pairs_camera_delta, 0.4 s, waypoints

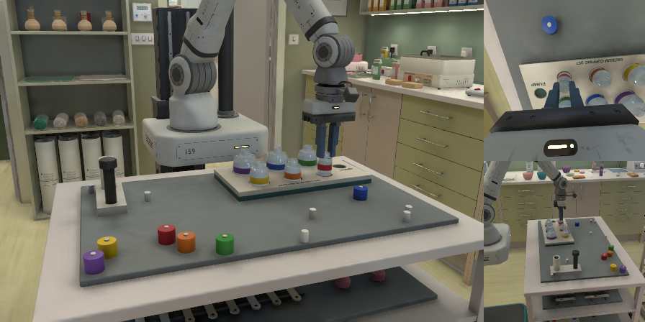R 193 -21 992, -2 96 29, -93 10 -36, 18. Base. Camera 351, 1 -96 -29

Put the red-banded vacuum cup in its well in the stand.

position x=+0 y=+10 z=+3 rotation rx=+0.2 ry=+0.0 rz=-0.3 grip=-3 | base forward=+0 left=+0 turn_left=+0.0
